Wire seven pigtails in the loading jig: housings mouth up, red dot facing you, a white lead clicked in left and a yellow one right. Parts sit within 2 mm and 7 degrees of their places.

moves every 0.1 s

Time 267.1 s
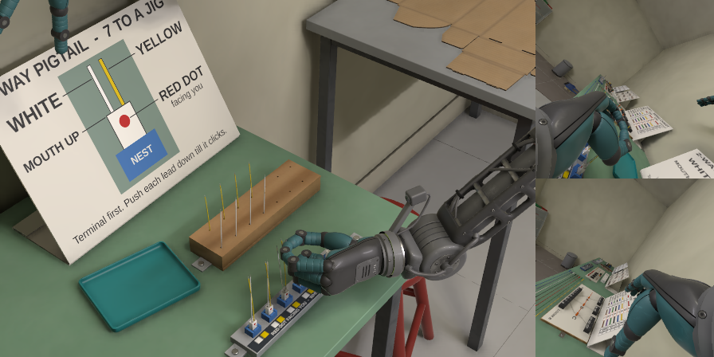C540 R418632475472591469439458433096t515488623i521606624m504606625r487607622e468654576 L498703455408502538538513591000t518460606i520450608m506456564r490458557e608642474

L501502501
L500502501
hold
L500501500
hold
L500502500
hold
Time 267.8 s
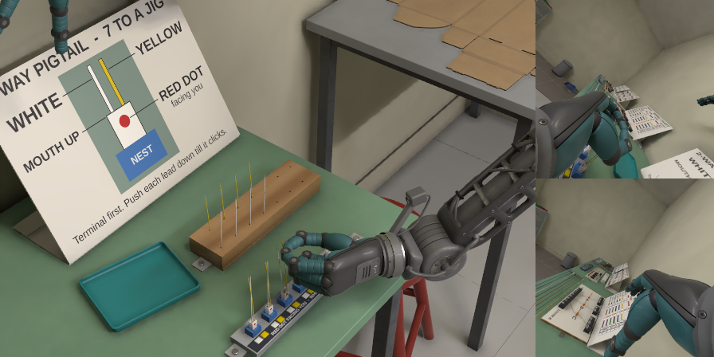C540 R418632475472591469439458433096t515488623i521606624m504606625r487607622e468654576 L498704456408502538538513591000t518460606i520450608m506456564r490458557e608642475

hold
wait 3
L501497501
L501493502
L502491505
L502493507
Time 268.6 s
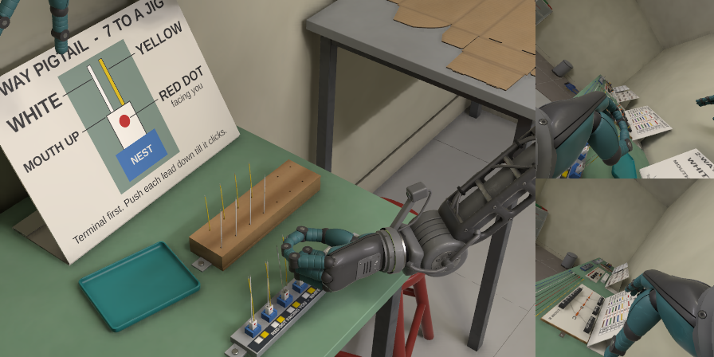C540 R418633475472591469439458433096t515488623i521606624m504606625r487607622e468654576 L499702457408502538538513591000t519460606i520450608m506456564r490458557e610641475

L502496506
L501498503
hold
hold
hold
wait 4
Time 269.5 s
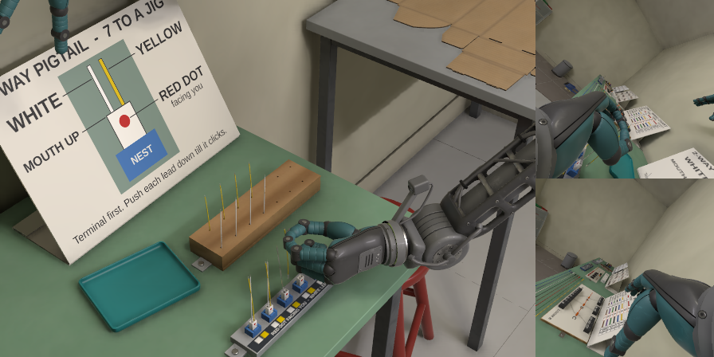C540 R418632475472591469439458433096t515488623i521606624m504606625r487607622e468654576 L499701458408502538538513591000t519460606i520450608m506456564r490458557e611641476

L498503496
L497505492
L497505492
L498504494
hold
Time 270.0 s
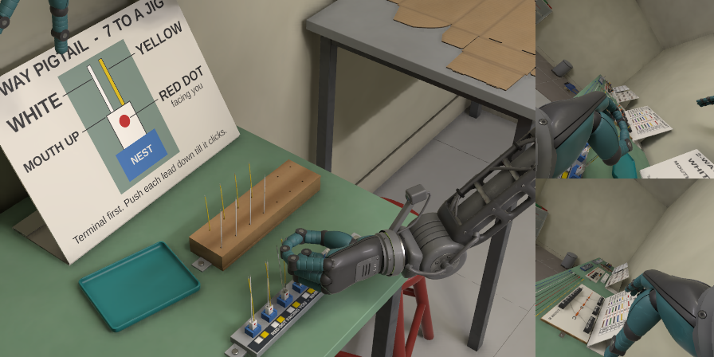C540 R418632475472591469439458433096t515488623i521606624m504606625r487607622e468654576 L498703455408502538538513591000t519460606i520450608m506456564r490458557e609642474

hold
Lt499497499i500504497m500500501r500500501
hold
hold
hold
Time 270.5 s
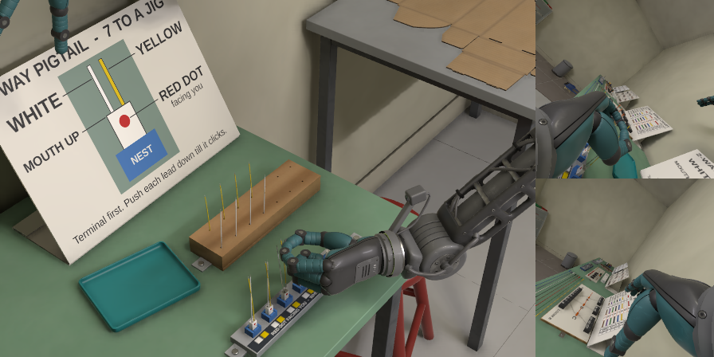C540 R418632475472591469439458433096t515488623i521606624m504606625r487607622e468654576 L498703455408502538538513591000t518460606i519450608m506456565r490458558e608642474

hold
L501498503
L502496505
L503495507
L502496507
L501498505
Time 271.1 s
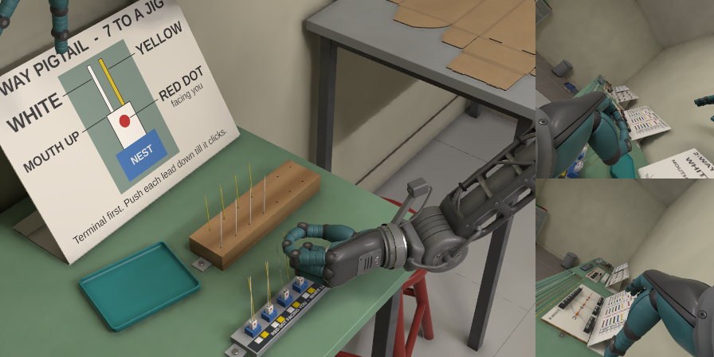C540 R418632475472591469439458433096t515488623i521606624m504606625r487607622e468654576 L499701458408502538538513591000t518460607i519450608m506456565r490458558e610641476

hold
hold
hold
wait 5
L499502495
L497504490
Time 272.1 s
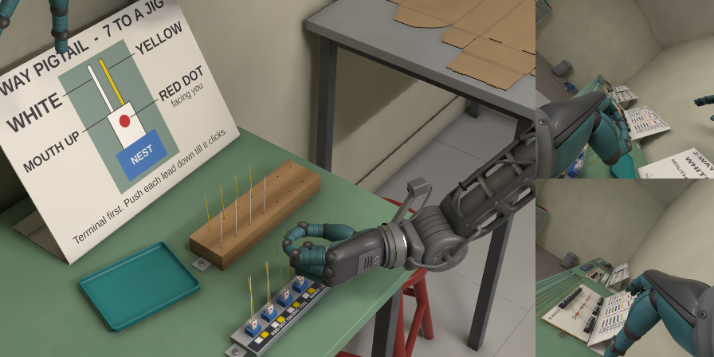C540 R418633475472591469439458433096t515488623i521606624m504606625r487607622e468654576 L499701457408502538538513591000t518460607i519450608m506456565r490458558e610641476

L497504489
L498503493
L499502497
hold
hold
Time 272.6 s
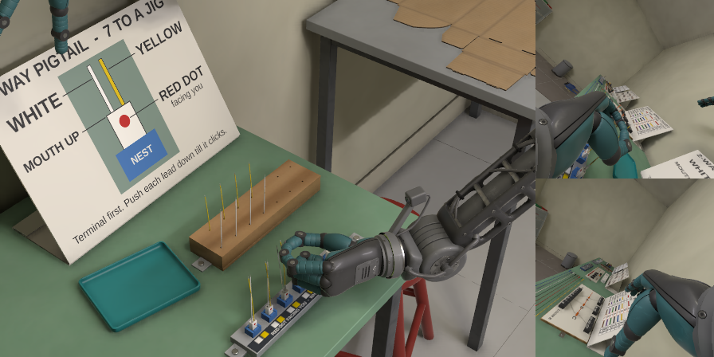C540 R418632475472591469439458433096t515488623i521606624m504606625r487607622e468654576 L498702454408502538538513591000t518460607i519450608m506456565r490458558e608642474

hold
hold
Lt501496498i501504498
hold
hold
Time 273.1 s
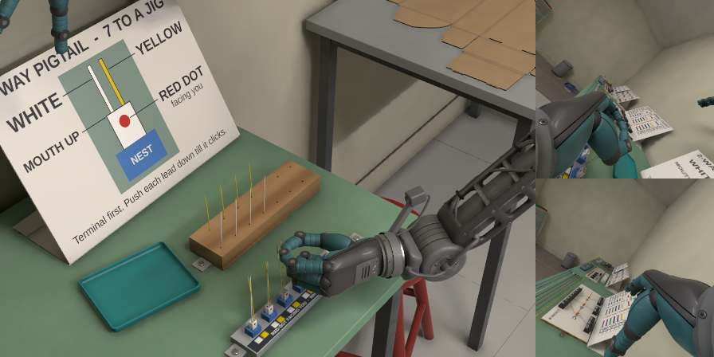C540 R418632475472591469439458433096t515488623i521606624m504606625r487607622e468654576 L498702454408502538538513591000t518460607i520450608m506456565r490458558e608642474

L501498503
L502496506
L503495509
L503496509
L502497506
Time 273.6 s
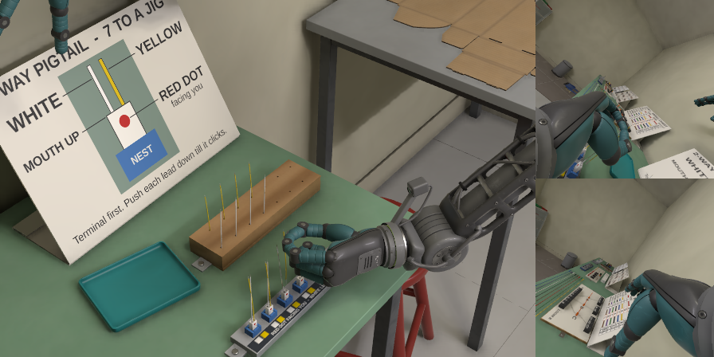C540 R418633475472591469439458433096t515488623i521606624m504606625r487607622e468654576 L499701458408502538538513591000t518460607i520450608m506456565r490458558e610641475

Li500503498
hold
hold
Li501504498
hold
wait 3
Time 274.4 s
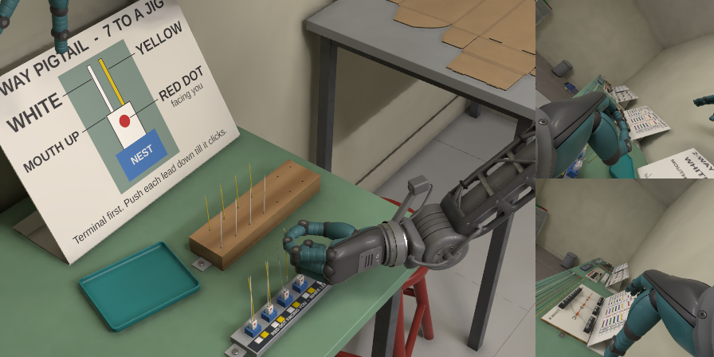C540 R418632475472591469439458433096t515488623i521606624m504606625r487607622e468654576 L499700458408502538538513591000t518460607i520450608m506456565r490458558e611640476

L498504496
L496507492
L496505493
hold
L501501500
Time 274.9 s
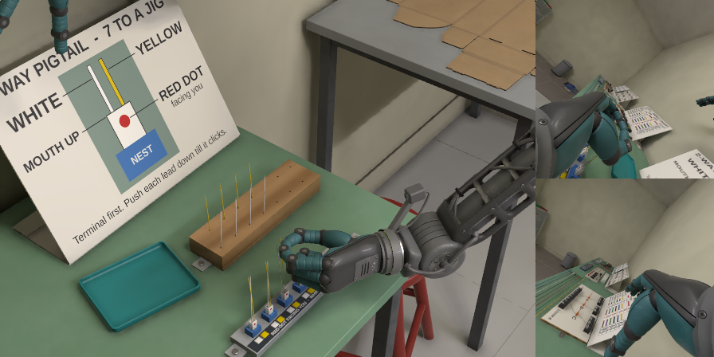C540 R418632475472591469439458433096t515488623i521606624m504606625r487607622e468654576 L498702456408502538538513591000t518460607i520450608m506456565r490458558e609642474

hold
hold
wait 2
L502496505
L503493508
L503494507
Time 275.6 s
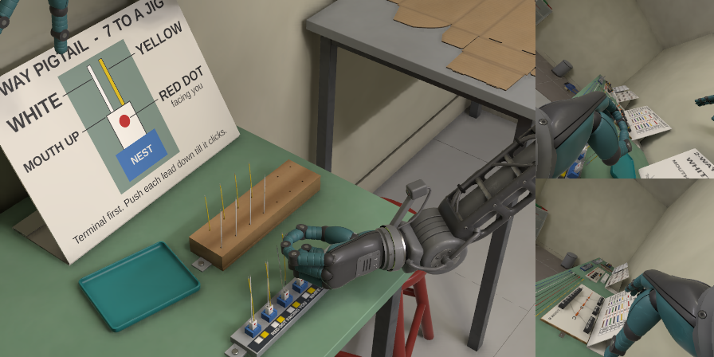C540 R418632475472591469439458433096t515488623i521606624m504606625r487607622e468654576 L499701457408502538538513591000t518460607i520450608m506456565r490458558e610641475

L501498503
hold
hold
hold
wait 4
L499503495
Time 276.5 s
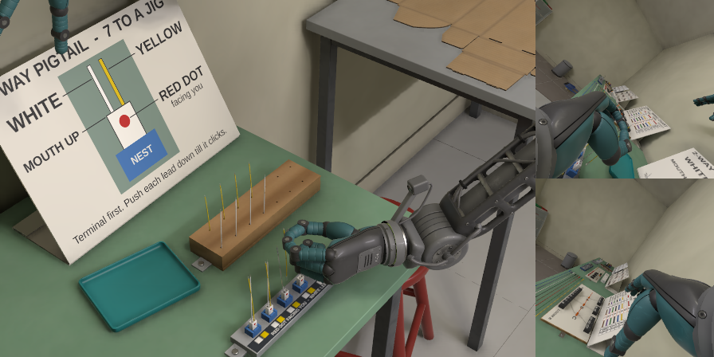C540 R418632475472591469439458433096t515488623i521606624m504606625r487607622e468654576 L499701458408502538538513591000t518460607i520450608m506456565r490458558e611641476

L499506491
L499505492
hold
hold
hold
hold
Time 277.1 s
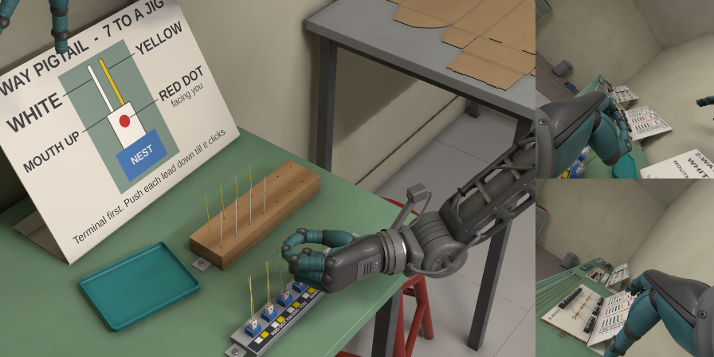C540 R418632475472591469439458433096t515488623i521606624m504606625r487607622e468654576 L499702456408502538538513591000t518460607i520450608m506456565r490458558e609641474

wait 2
L500501500
L500502500
hold
L500501500
L500502501
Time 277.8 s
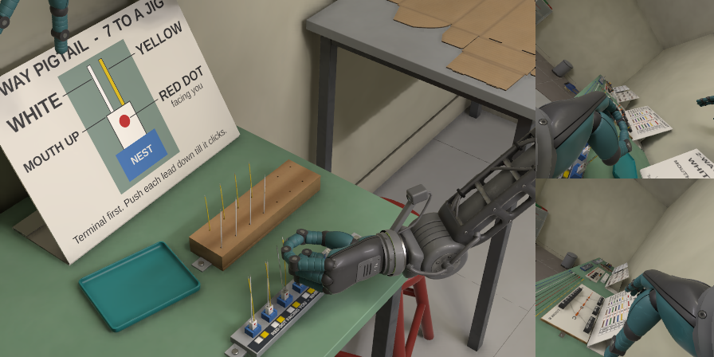C540 R418632475472591469439458433096t515488623i521606624m504606625r487607622e468654576 L499703456408502538538513591000t518460607i520450608m506456565r490458558e609642474

hold
L500502501
L501501500
L501501500
hold
L500501500
